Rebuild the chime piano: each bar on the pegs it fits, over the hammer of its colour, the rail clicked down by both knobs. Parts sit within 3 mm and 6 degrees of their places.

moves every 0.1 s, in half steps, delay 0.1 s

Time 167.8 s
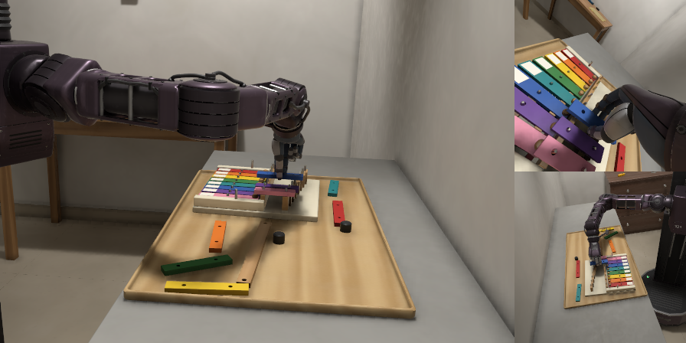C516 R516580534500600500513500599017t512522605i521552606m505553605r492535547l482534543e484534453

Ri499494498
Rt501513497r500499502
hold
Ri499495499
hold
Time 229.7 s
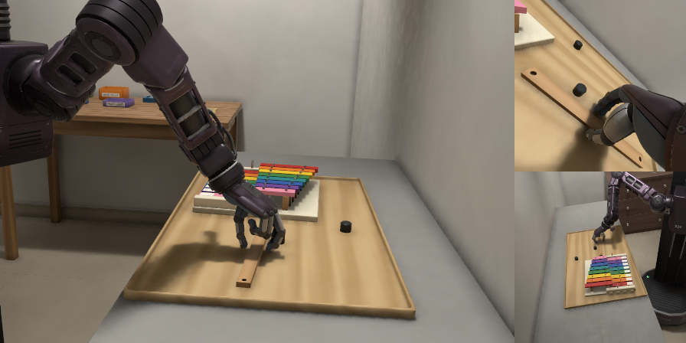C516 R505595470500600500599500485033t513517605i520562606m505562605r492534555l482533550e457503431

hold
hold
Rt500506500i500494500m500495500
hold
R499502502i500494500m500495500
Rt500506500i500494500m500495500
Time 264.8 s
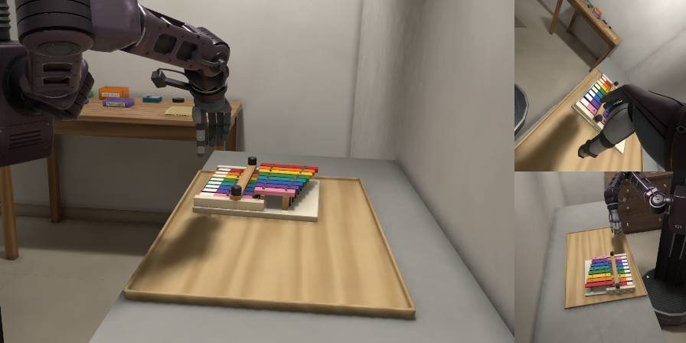C516 R479558497500600500504500600077t513494604i517586605m504581606r489578604l476572592e440501423

hold
Rr500502500
hold
hold
hold
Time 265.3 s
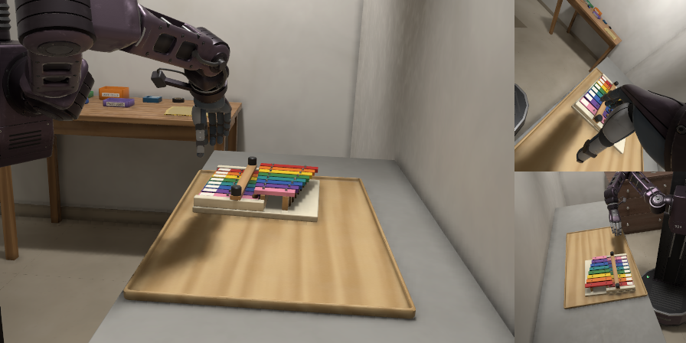C516 R479558497500600500504500600081t513490603i518589604m503589605r490590602l477587586e440501423

hold
hold
hold
hold
hold
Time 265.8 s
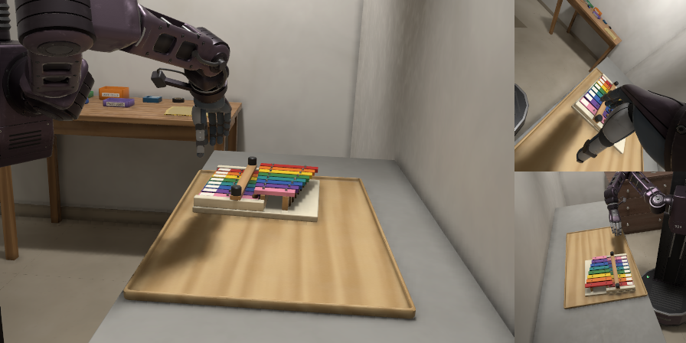C516 R479558497500600500504500600081t513490603i518589604m503589605r490590602l477588585e440501423

done
